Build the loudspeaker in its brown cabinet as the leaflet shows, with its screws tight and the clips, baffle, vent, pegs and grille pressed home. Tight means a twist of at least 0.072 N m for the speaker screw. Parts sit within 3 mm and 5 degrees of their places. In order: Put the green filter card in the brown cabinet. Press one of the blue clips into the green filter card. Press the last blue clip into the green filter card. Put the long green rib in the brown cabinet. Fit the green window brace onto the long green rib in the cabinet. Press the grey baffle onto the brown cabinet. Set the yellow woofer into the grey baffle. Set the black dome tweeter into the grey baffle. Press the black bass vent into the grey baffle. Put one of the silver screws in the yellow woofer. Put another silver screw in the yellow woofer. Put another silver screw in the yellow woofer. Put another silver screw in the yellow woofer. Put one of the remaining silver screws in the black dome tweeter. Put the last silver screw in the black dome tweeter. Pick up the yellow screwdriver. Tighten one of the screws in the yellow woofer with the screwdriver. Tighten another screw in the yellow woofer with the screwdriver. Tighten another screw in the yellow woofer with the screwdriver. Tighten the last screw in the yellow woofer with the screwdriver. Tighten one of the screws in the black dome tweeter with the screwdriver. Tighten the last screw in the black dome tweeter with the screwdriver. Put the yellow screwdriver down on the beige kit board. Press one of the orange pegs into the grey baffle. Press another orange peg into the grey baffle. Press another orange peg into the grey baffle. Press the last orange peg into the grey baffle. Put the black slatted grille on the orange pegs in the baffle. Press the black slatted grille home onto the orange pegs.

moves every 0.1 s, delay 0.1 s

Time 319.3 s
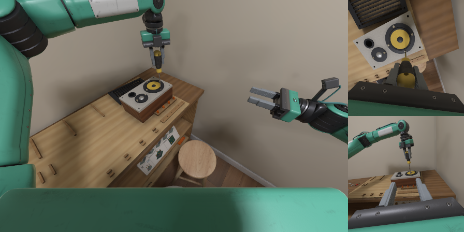C551 R567567334413500549549499587048e662563227 L479567389501600501590498543033e412515324 E500550

L498501500500444500500e506492498
L498501500500444500500
L499502499500452500500
L499502499500490500500e502499500
L500501499501531500500
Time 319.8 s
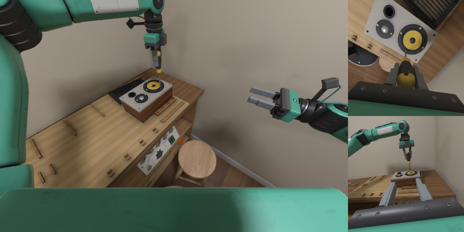C551 R567567334413500549549499587048e662563227 L478567390501600500522500598033e414511323 E500550

L500501498501553499500
L499501498500558499500e496513505
L499501498500559499500
L500501498500559499500e498512505
L500501498500559499500
